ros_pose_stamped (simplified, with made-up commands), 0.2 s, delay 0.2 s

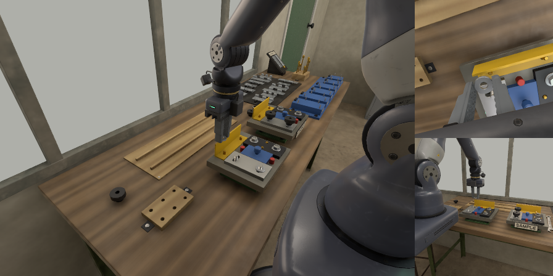R 410 -88 122, 1 1 -100, -2 -100 -1, 26. Base. Camera 157 352 438, 48 -69 -54, -81 -58 2
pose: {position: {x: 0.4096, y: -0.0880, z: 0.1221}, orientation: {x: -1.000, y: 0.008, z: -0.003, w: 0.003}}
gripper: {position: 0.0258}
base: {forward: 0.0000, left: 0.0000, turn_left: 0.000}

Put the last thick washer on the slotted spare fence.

pose: {position: {x: 0.3596, y: -0.0906, z: 0.0997}, orientation: {x: -1.000, y: 0.008, z: 0.000, w: 0.003}}
gripper: {position: 0.0005}
